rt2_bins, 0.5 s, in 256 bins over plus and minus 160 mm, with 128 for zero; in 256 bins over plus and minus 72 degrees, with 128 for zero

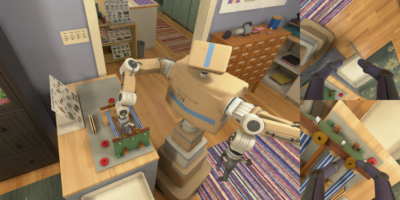R 477 -172 202, 0 0 -100, 92 40 0, 27, tips 0 -22 146, 0 22 146. L 322 358 317, 17 0 -99, 79 60 14, 34, tips 0 26 146, 0 -25 147. Base. Camera 819 395 1116, -50 -52 -69, -74 67 3

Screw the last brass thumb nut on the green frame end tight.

0 128 127 128 128 128 233 188 128 127 128 128 128 128 128 128 128 128 128 128 185 128 128 128 128 128 128 128 128 128
